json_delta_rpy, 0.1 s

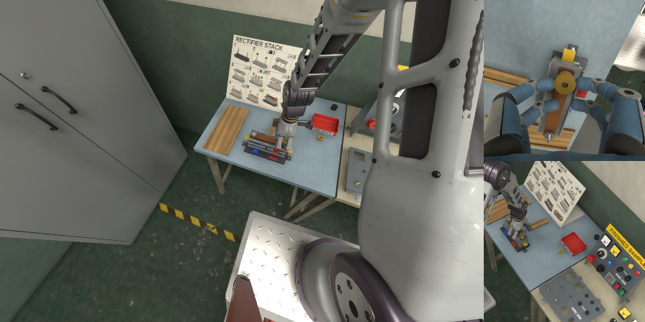R 632 181 916, 0 0 -100, -98 -22 0, 27, tips 18 -21 131, 18 23 131, -18 17 131, -18 -16 130. Camera 187 210 1502, 46 15 -88, 31 -95 0

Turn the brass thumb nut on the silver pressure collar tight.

{"arm": {"position": {"x": 2.6, "y": -0.2, "z": -0.2}, "rotation": {"roll": 0.0, "pitch": 0.1, "yaw": -9.7}, "grip": 0.07, "thumb": {"thumb_x": 0.0, "thumb_y": 4.2, "thumb_z": -1.6}, "index": {"index_x": 0.0, "index_y": -4.9, "index_z": -2.3}, "middle": {"middle_x": 0.0, "middle_y": -4.8, "middle_z": -2.0}, "ring": {"ring_x": 0.0, "ring_y": 5.9, "ring_z": -2.0}}}
